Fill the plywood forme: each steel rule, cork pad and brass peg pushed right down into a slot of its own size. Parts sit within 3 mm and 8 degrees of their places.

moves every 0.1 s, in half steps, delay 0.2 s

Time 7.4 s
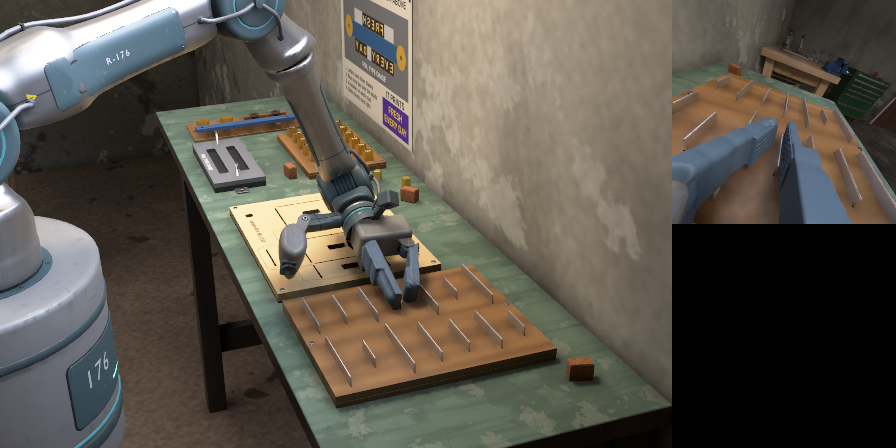C525 R516661527528529408405494469003e462559556

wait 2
R496484497
R496470497
R496458499
R495456503
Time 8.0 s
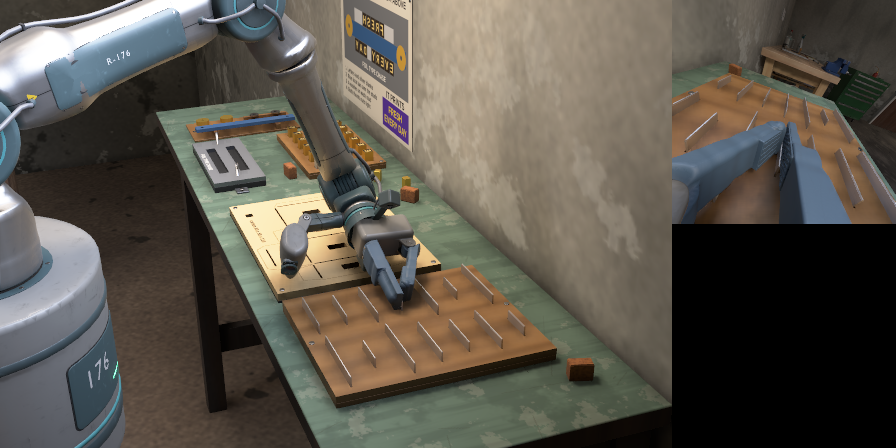C525 R516660526528528408405494469001e462558556

R495464515
R494472533502502500500
R491482559504502501500
R489486581506500499500
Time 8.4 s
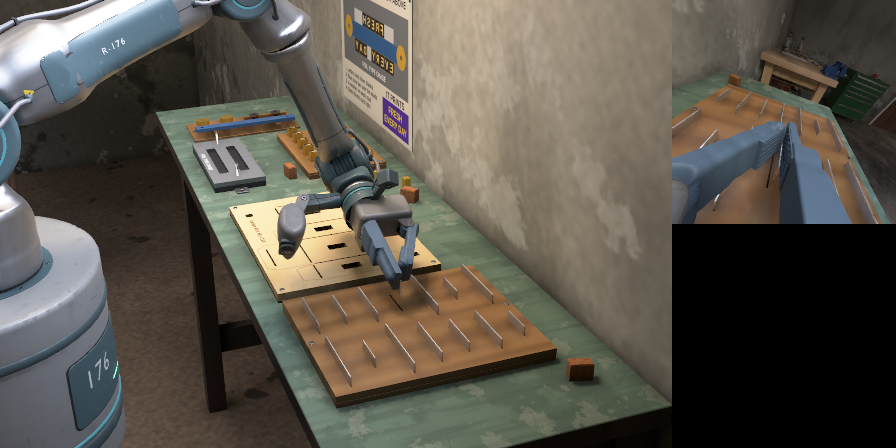C525 R516652528528529408405494469001e460552555

R488494595506500499500
R487502597506500499500
R489510588506500499500
R490514575506500499500
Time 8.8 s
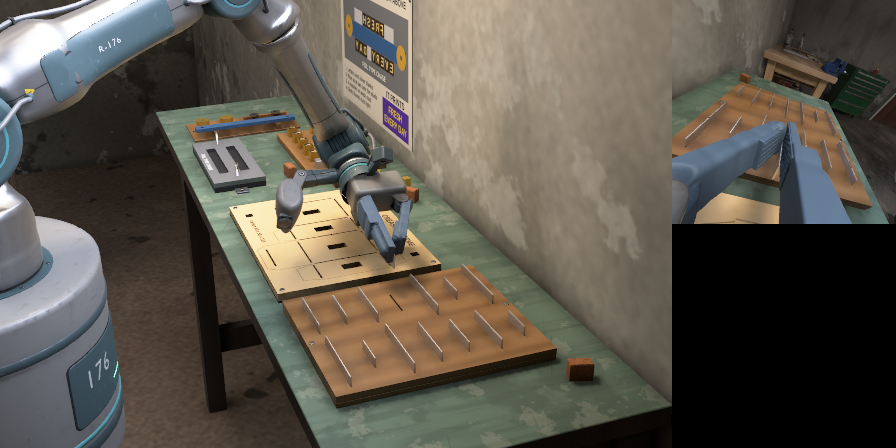C525 R514650547527533409405495470001e454556563

R493516549
R495518526
R497518507
R498514500
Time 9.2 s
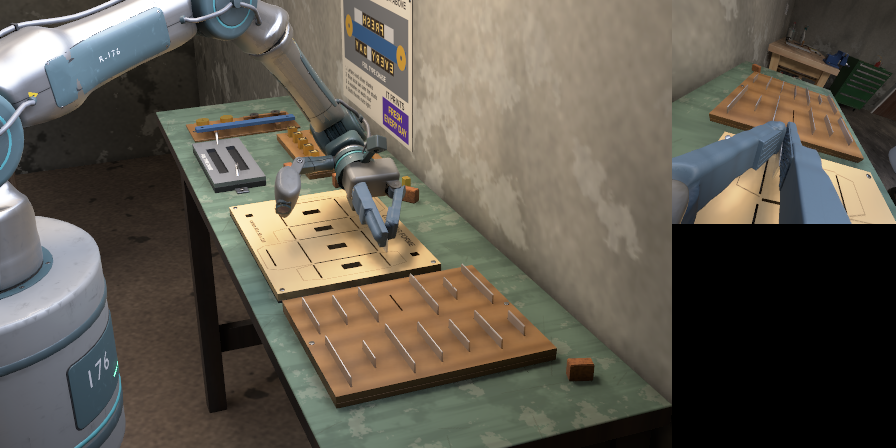C525 R513653561527535410405496470001e451563568

R498508498
hold
hold
hold
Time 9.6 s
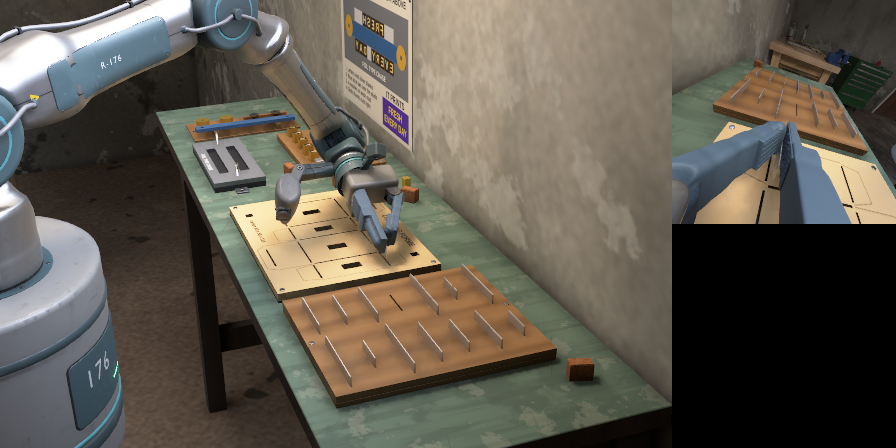C525 R513656561527535410405496470001e451566569

R498498498
R500504498
R502506498500498500500
R502506498
R500504498
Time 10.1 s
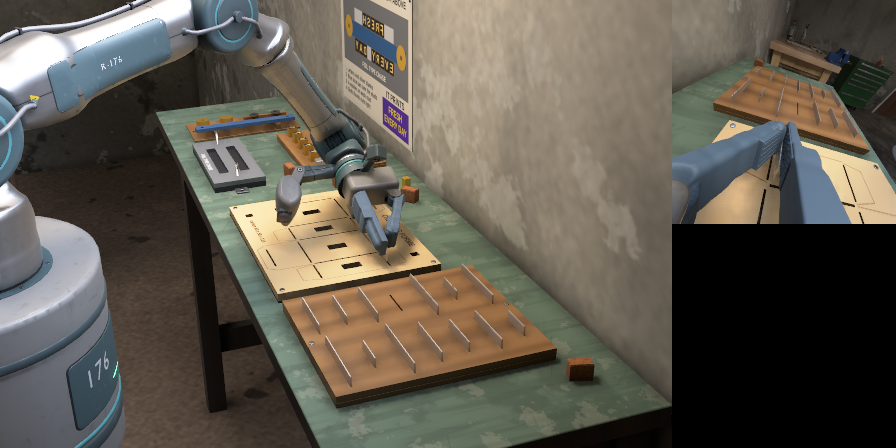C525 R513658561527535410405496469001e452567569

R500502498
R502500500
R502500500
R502498498
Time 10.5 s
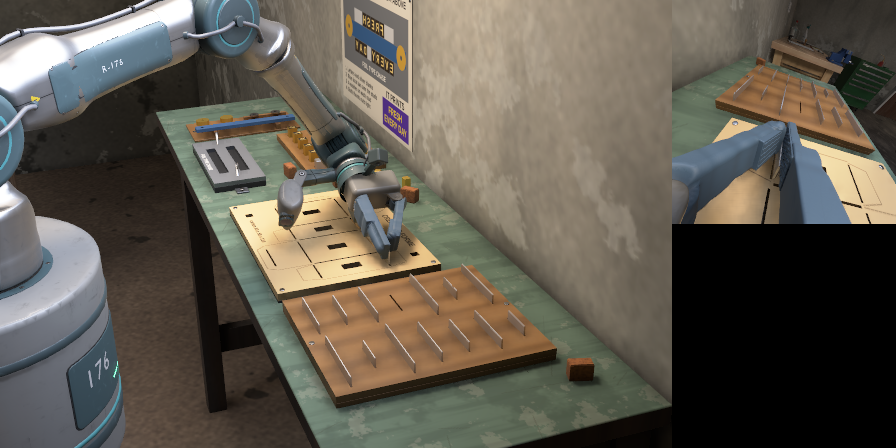C525 R514659561528535411405496469001e452568569

R501498494
R500498492500500498500
R497502493496500497500
R496504499493500497500
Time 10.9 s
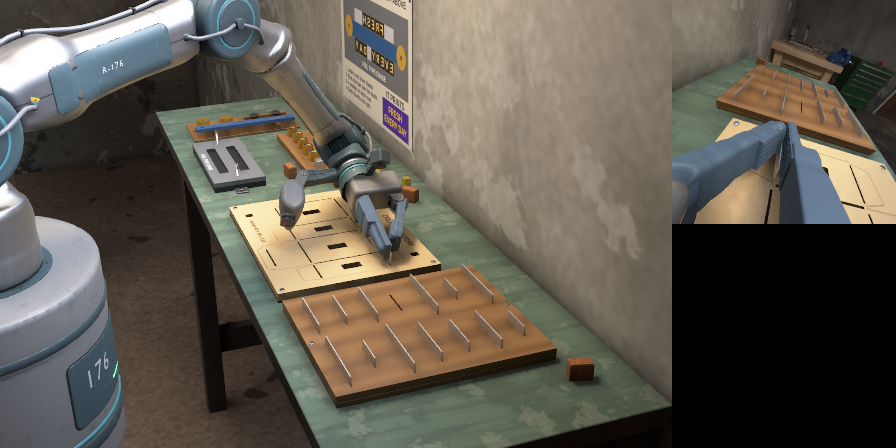C525 R514659561528535411405496469001e452569568

R496506501491500496500
R496504501493500497500
hold
R496498497498500500500
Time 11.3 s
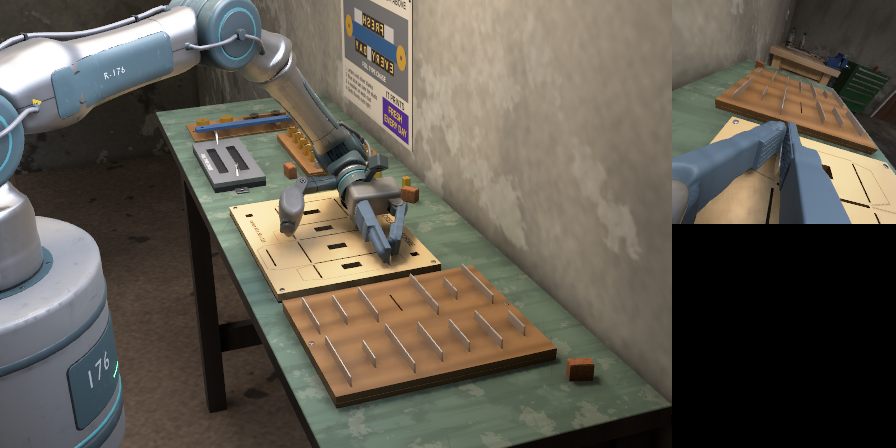C525 R514660561528530409405496470001e452572569

hold
hold
R496496497500500500510
R496496497500500500507
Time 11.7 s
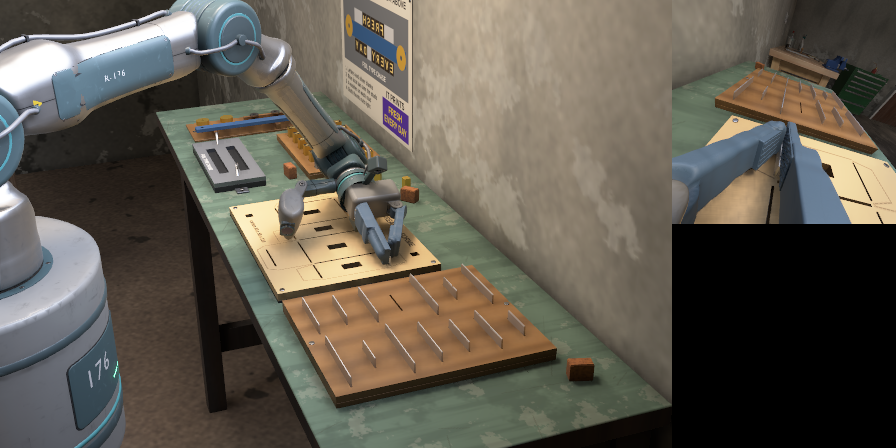C525 R514661561528529408405496470001e452574570

hold
hold
hold
hold
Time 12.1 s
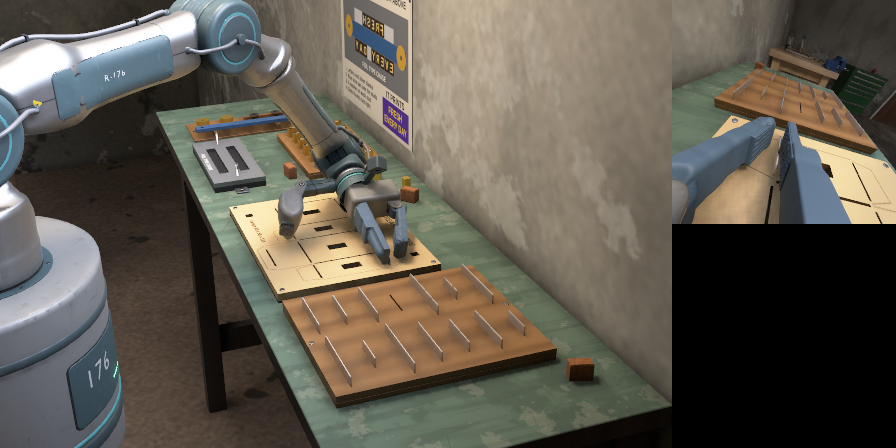C525 R514661561528529408405496469013e452574570

R496486497
R494476497
R497468495
R504468489
R522472468
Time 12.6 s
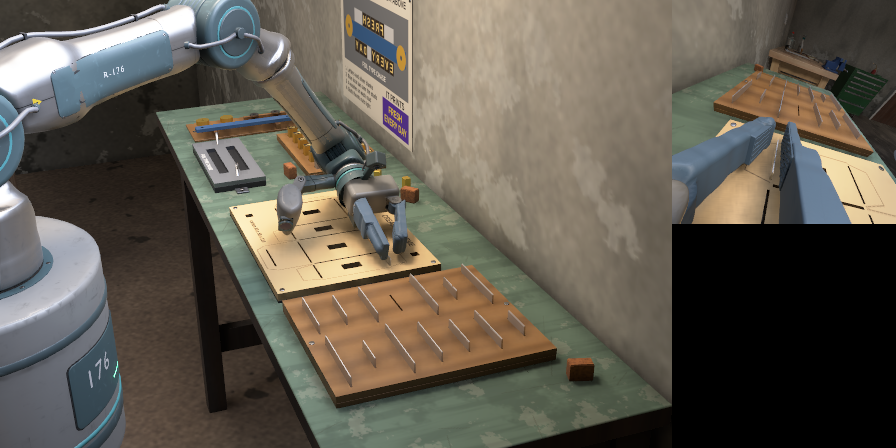C525 R513657561528529409405496469013e451570569

R541478445
R561486418500500502500
R571492404
R571500404500500502500
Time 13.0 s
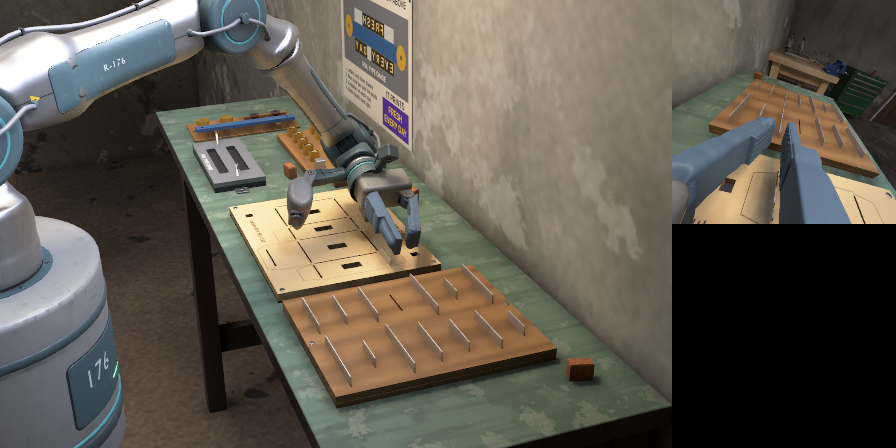C525 R520653553528529408405496470013e455566566

R561506418
R539508446
R520506471
R506502491
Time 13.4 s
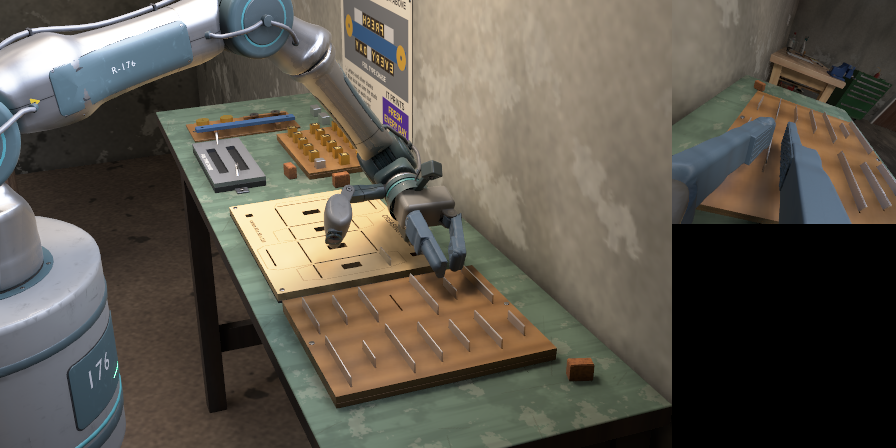C525 R534654535527529408405494470013e464565555

hold
hold
R498506498500500502500
R498516498
R498520498
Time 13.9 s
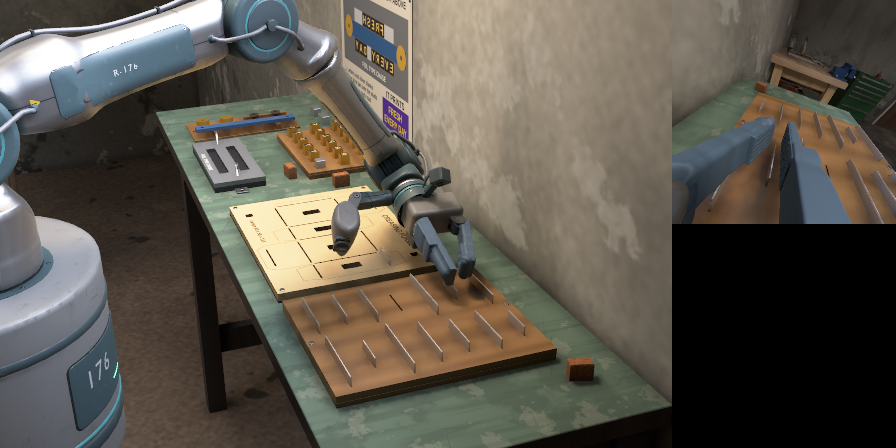C525 R535655533528529408405494470013e466566553

R498518500
R498514500
R498508500
hold
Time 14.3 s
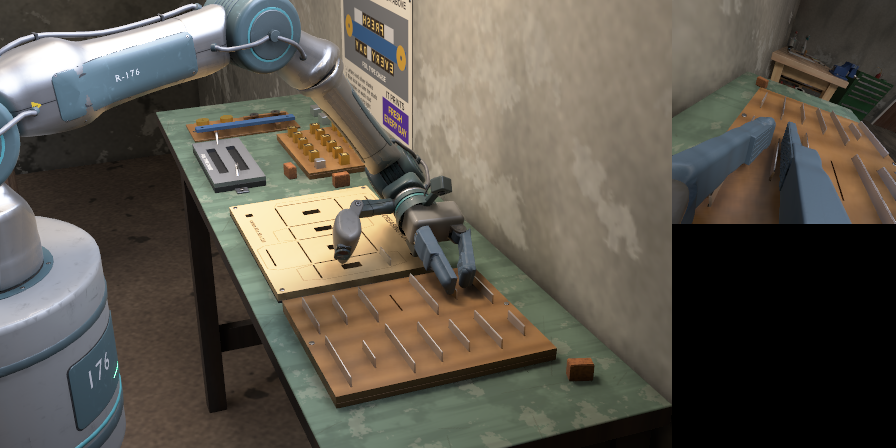C525 R535660533527529408405493470013e467570554

hold
R498498498
hold
hold
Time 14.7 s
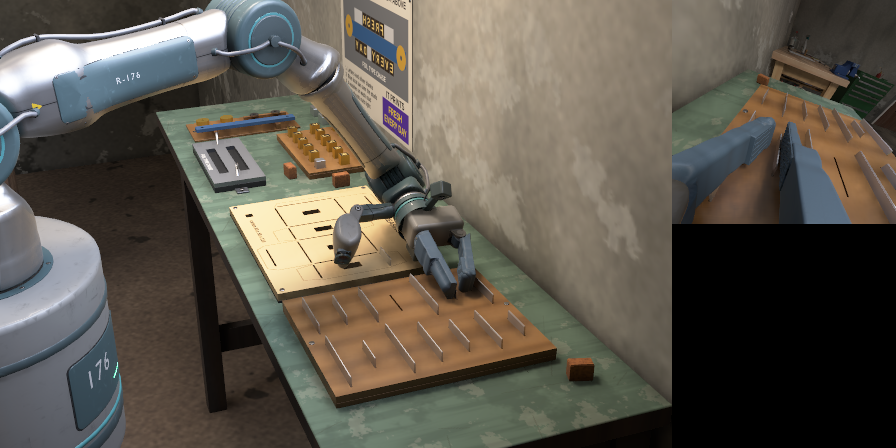C525 R536661533527529408405494470013e467571554

R500498498
R502498498500500500487
R504498499
hold
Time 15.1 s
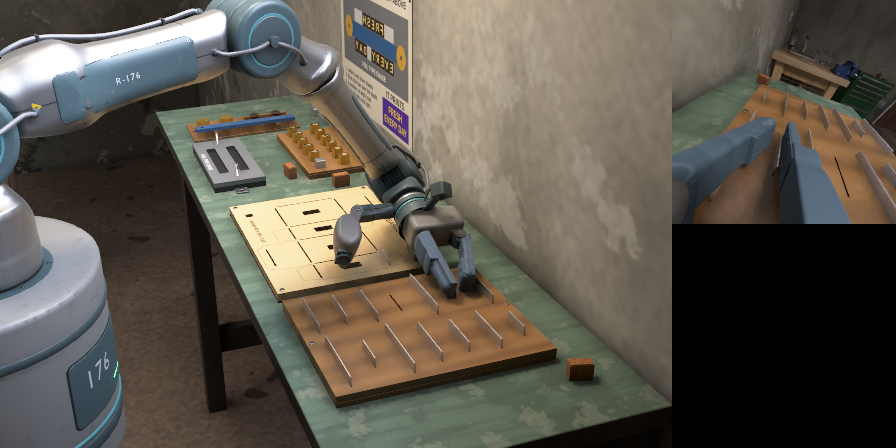C525 R536661533527529408405494470012e467571554

hold
hold
hold
R498484498
R498470498
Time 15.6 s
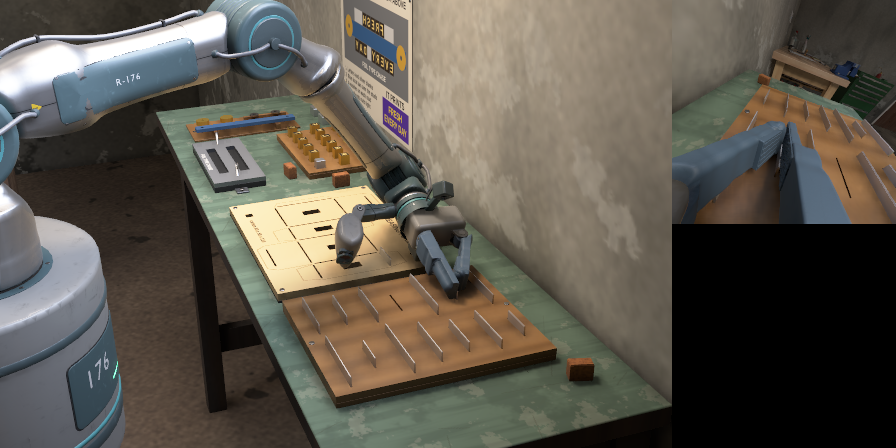C525 R536661533527529408405493470001e467572553

R496458499502500500500
R492456500
R478464506
R461476513
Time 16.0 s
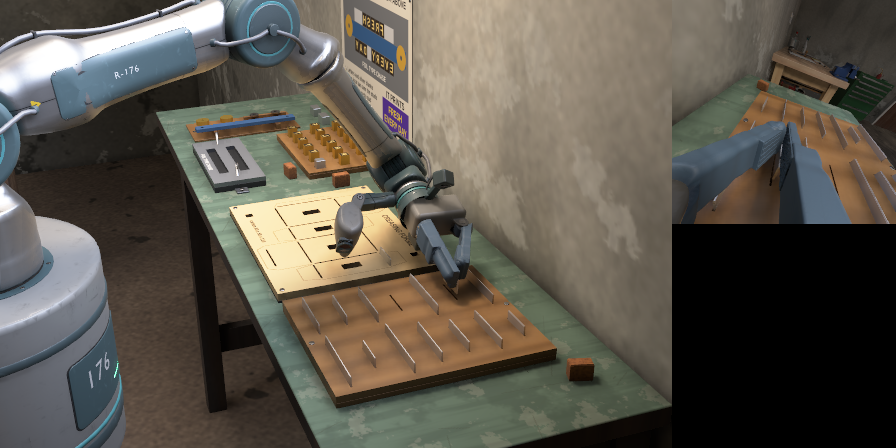C525 R536655533527530409405493469001e466567553

R430482523502500498500
R406486533504500499500
R392490540506502499500
R388496542506502501500
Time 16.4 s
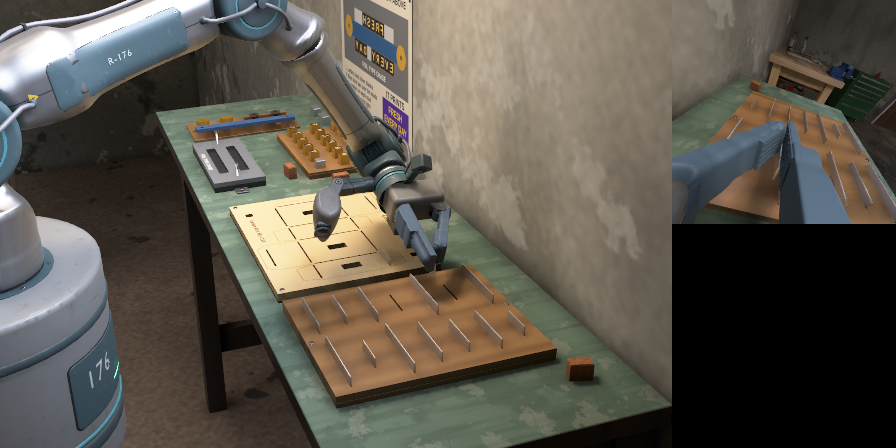C525 R526651537528531409405494469001e462559556

R386500541506502501500
R386506541506502501500
R397510537506504501500
R412514532
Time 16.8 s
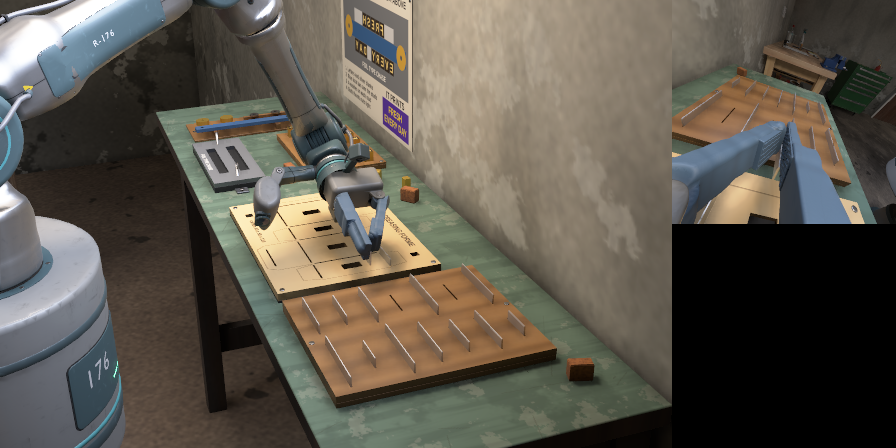C525 R500650547528535411405496468001e448548566

R441516521504502501500
R465518512
R485516503
R494514499
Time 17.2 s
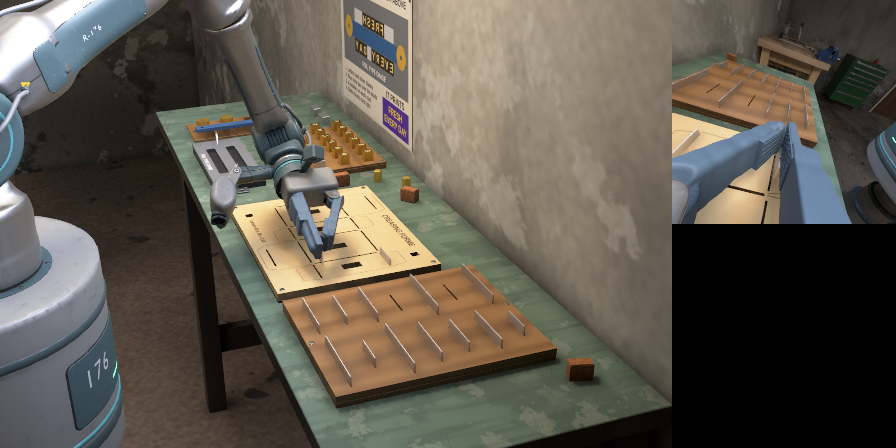C525 R487654553527537411405496469001e441548571

R498508498
hold
hold
hold
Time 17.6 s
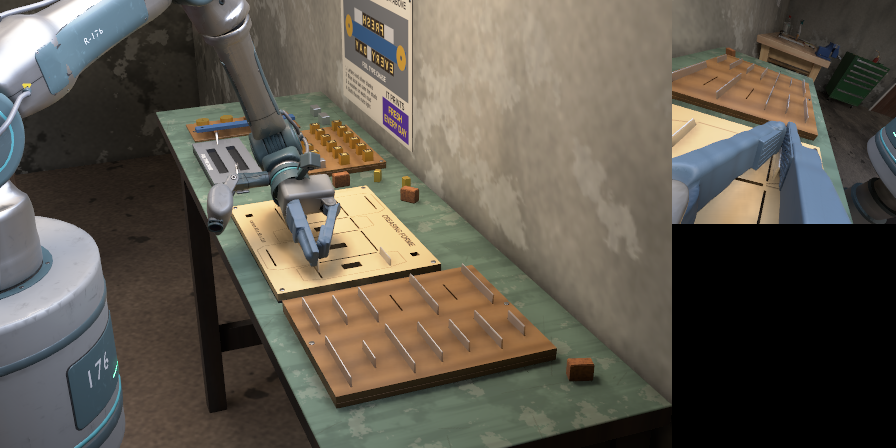C525 R487656553527537411405496469001e442550571

R498500498
R500504498
R500508498498500500500
R500508500
R498506500
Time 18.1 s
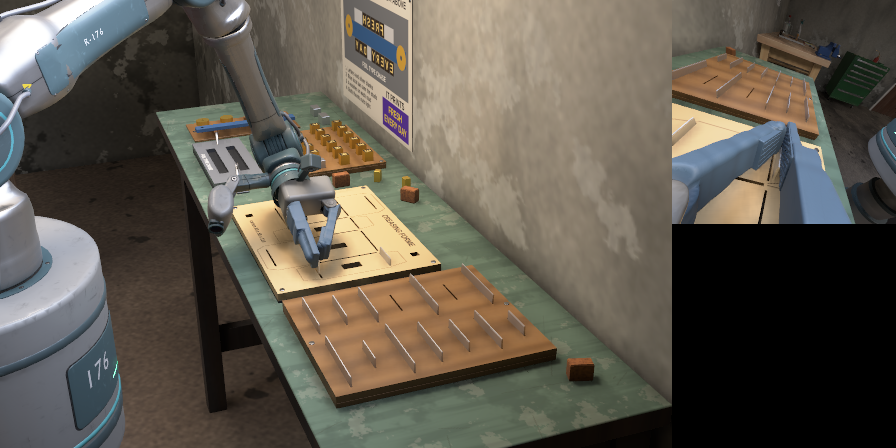C525 R487658553527536411405496470001e442552571

R500502500
R502500498
R504500499
R504500499
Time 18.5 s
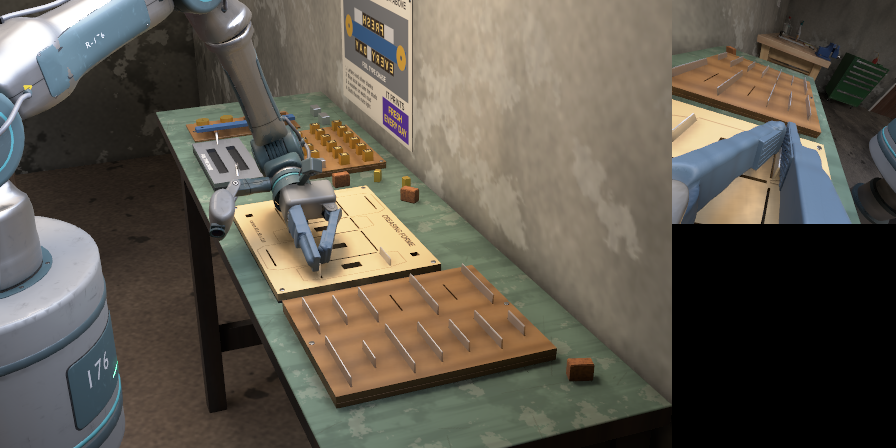C525 R488659553527536411405496470001e442553572

R501498494
R500500492500498498500
R497502493496498497500
R496502499491500496500
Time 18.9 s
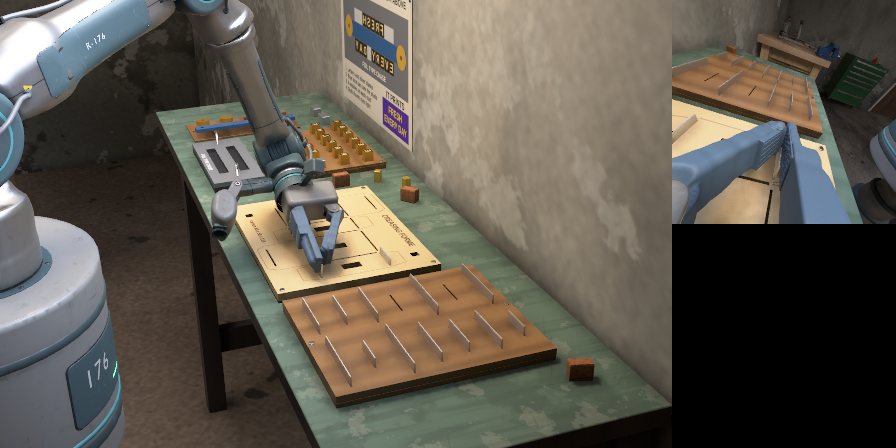C525 R488659552527536411405496469001e443553572

R496504501491502496500
R496506501493500497500
hold
hold
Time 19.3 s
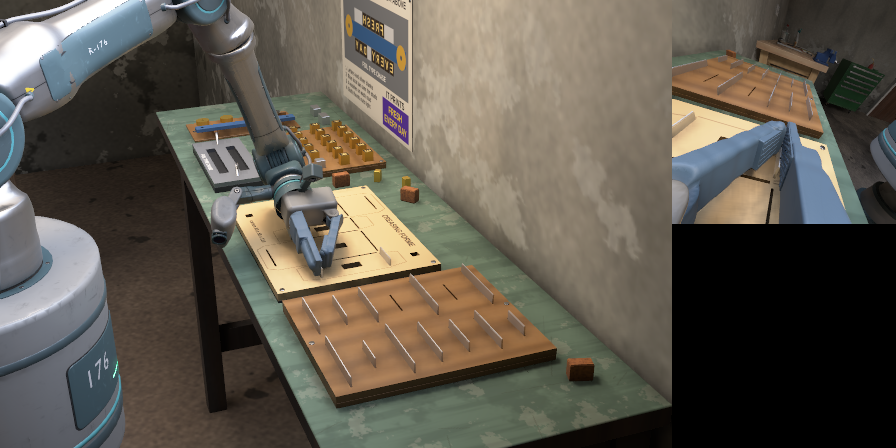C525 R488660553528531409405496470001e443557573

hold
R498498498500500500510
R498498498500500500507
hold
hold
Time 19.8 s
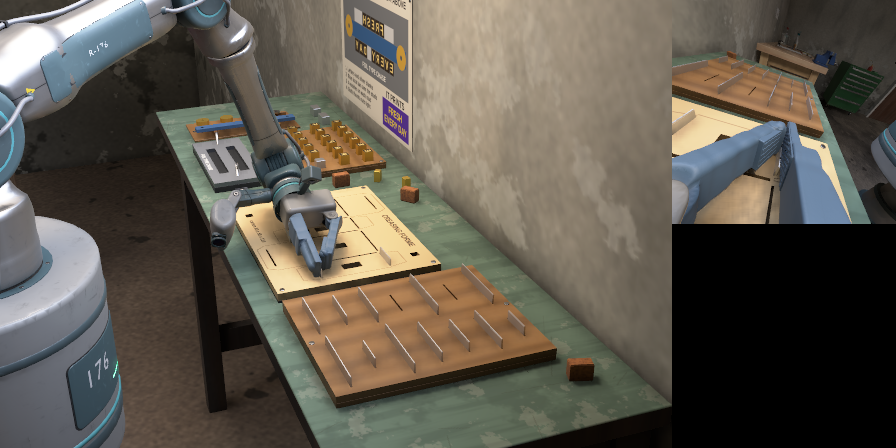C525 R488661553528529409405496469004e442559574

hold
hold
R496486497
R494474497
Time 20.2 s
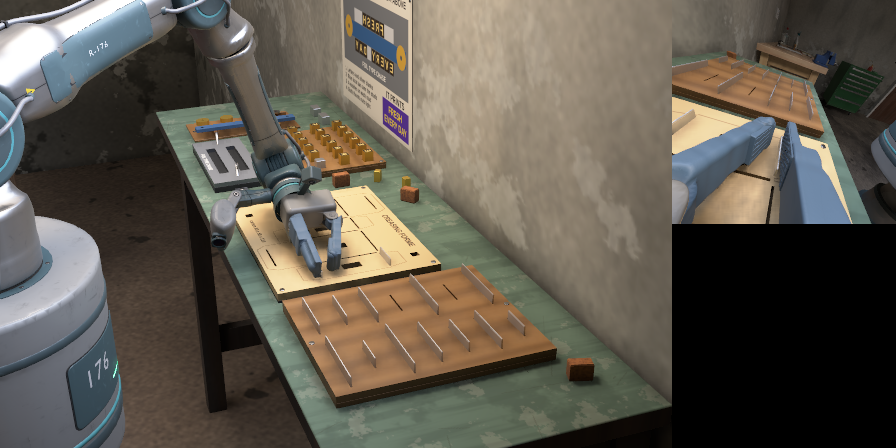C525 R488661553528529409405496469013e442559574

R496468497
R507470495
R533476488
R561480481
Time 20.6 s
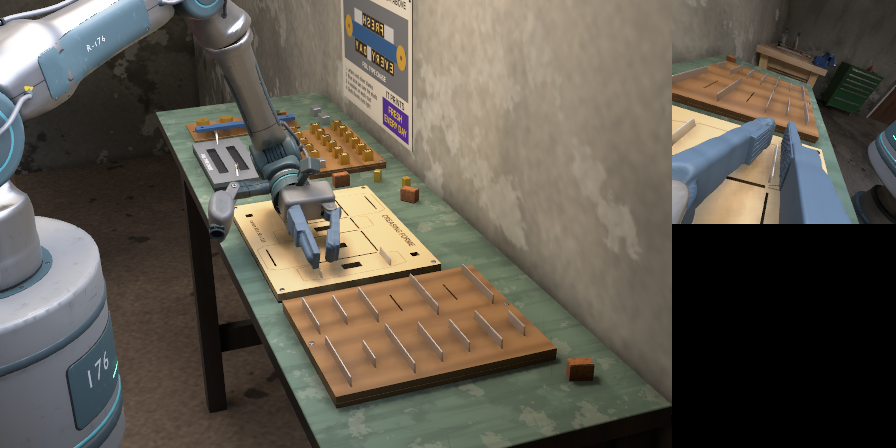C525 R488656552528529409405496469013e442554572

R589486472
R608488466500500502500
R619492462
R624494461
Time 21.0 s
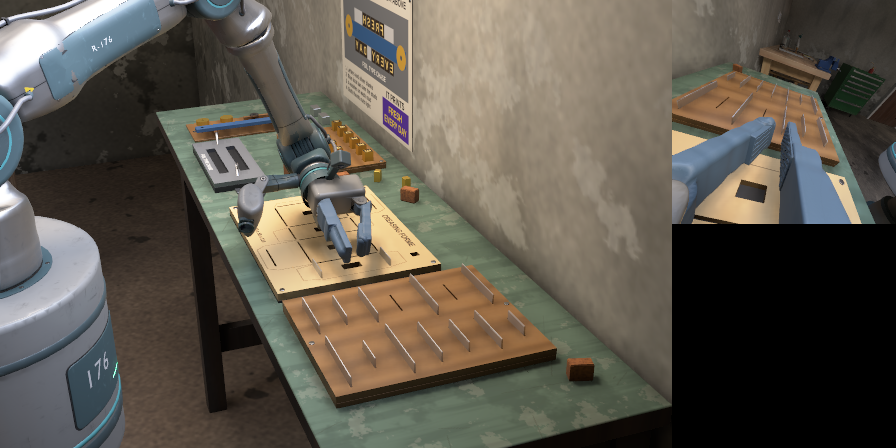C525 R505653547527530409405495470013e451555566

R624500461
R621502462498498500500
R608506466
R591506471
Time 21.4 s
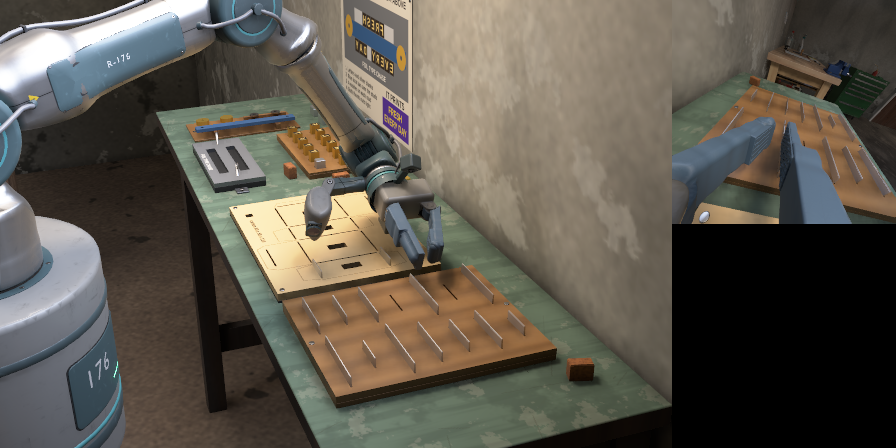C525 R528653540527530408405495471013e460562559

R561504481
R531502490
R509500498
hold
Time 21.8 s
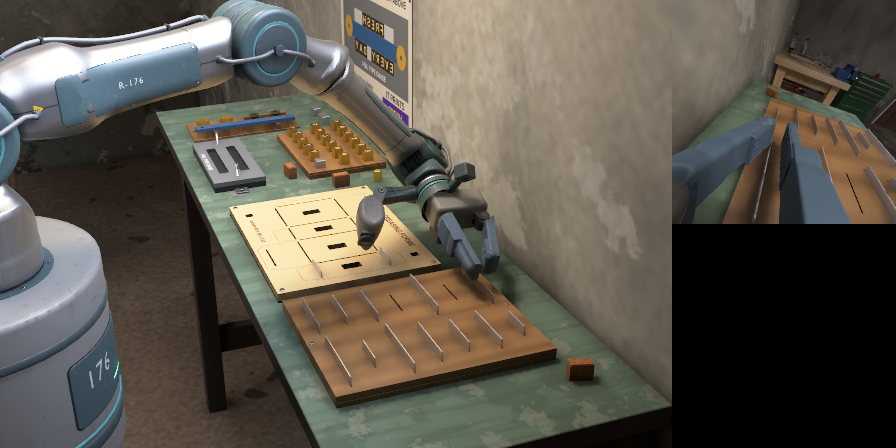C525 R545655535526529408405494471013e468573552

R498498500
hold
R498500498
R498506500
R498514500500500502500
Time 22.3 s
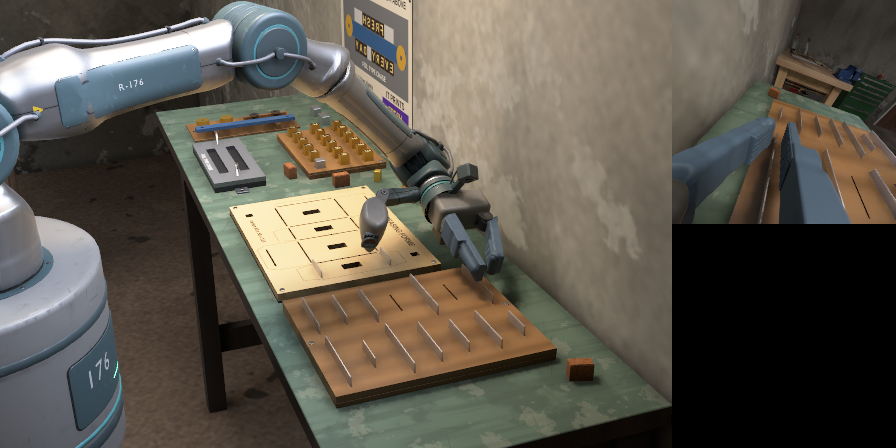C525 R546655535528529408405494470013e469574552

R500520500
R500520500
R498514500
R496506499
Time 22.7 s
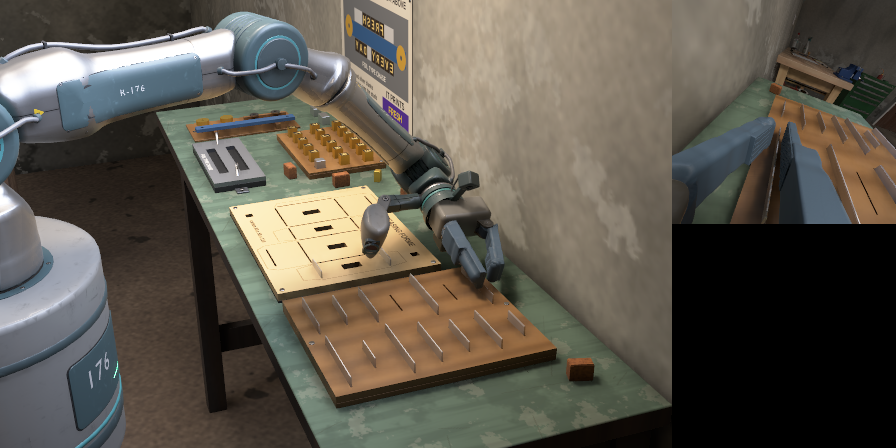C525 R546659535527529408405493470013e469579552

R498500498
hold
hold
hold
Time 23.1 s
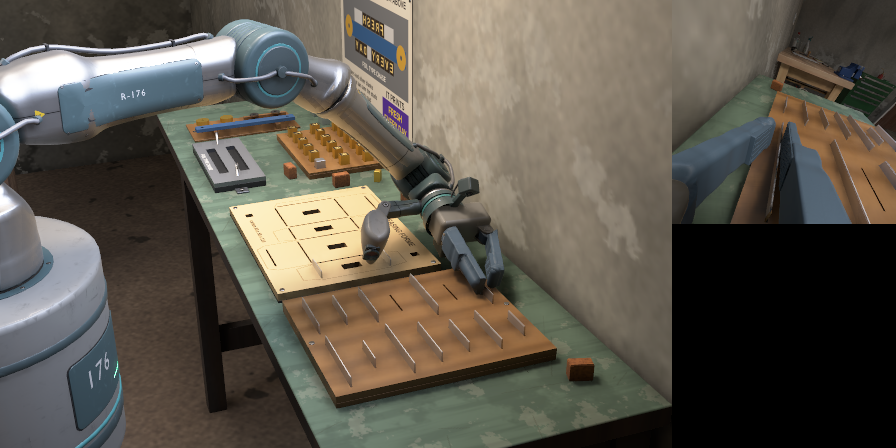C525 R546661535527529408405493470013e469581552

R498498500
R500498500500500500487
hold
R500496498
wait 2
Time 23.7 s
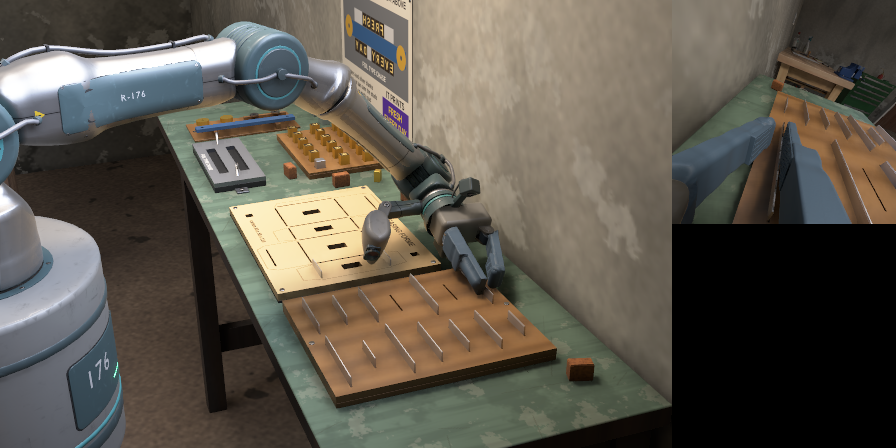C525 R546661535527529408405493470013e469581552

hold
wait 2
R498482498
R498468500
R496458499
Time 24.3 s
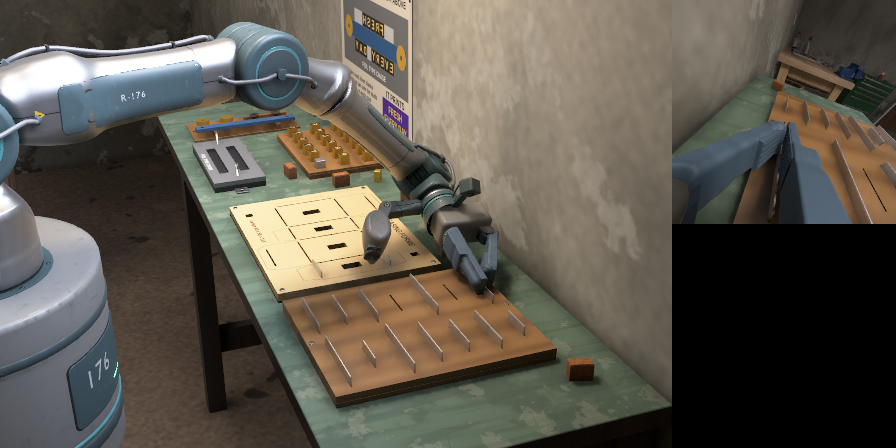C525 R547661535527529408405493470001e469581552

R494458499500498500500
R487466506500488500500
R479478516502478500500
R462484529502460500500
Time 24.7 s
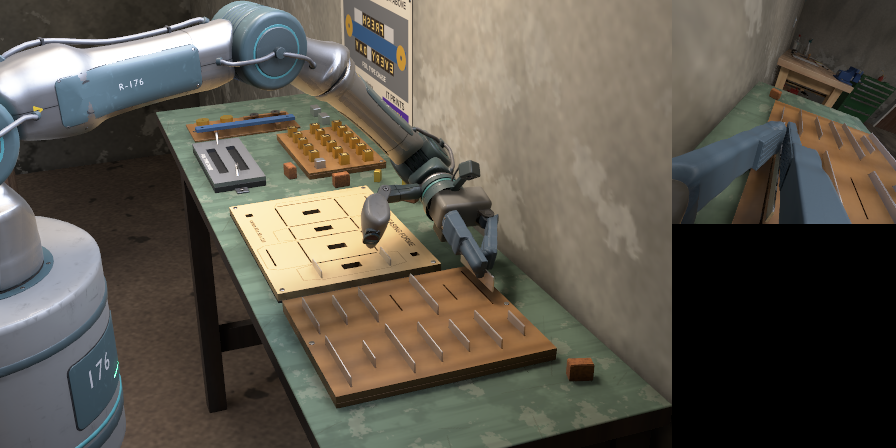C525 R546653536531529409406493466001e468571552

R448486537502446500500
R438486545502436500500
R434492546502434502500
R434496548502434502500
